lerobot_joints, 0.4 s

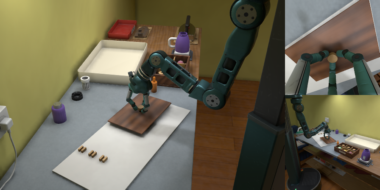R joints -28 5 113 17 -82 156, 400 204 848, 0 1 -100, -58 -82 -1, 26, tips 0 -21 153, 19 11 153, -19 11 153. Torso joints 685. Base. Camera -535 822 1616, 70 -47 -53, -56 -83 -1
{"j1.pos": -27.6, "j2.pos": 5.5, "j3.pos": 113.4, "j4.pos": 17.4, "j5.pos": -82.1, "j6.pos": 156.2, "grip.pos": 18, "thumb_x.pos": 0.0, "thumb_y.pos": -20.6, "thumb_z.pos": 152.8, "index_x.pos": 18.7, "index_y.pos": 10.8, "index_z.pos": 152.9, "middle_x.pos": -19.1, "middle_y.pos": 11.0, "middle_z.pos": 152.6, "t1.pos": 685.0, "forward.pos": 0.0, "left.pos": 0.0, "turn_left.pos": 0.0}

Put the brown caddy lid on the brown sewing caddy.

{"j1.pos": -27.6, "j2.pos": 5.5, "j3.pos": 113.4, "j4.pos": 17.4, "j5.pos": -82.2, "j6.pos": 156.2, "grip.pos": 5, "thumb_x.pos": 0.0, "thumb_y.pos": -2.3, "thumb_z.pos": 143.2, "index_x.pos": -4.6, "index_y.pos": -2.9, "index_z.pos": 138.7, "middle_x.pos": 3.1, "middle_y.pos": -1.7, "middle_z.pos": 139.3, "t1.pos": 685.0, "forward.pos": -0.1, "left.pos": 0.0, "turn_left.pos": 0.0}
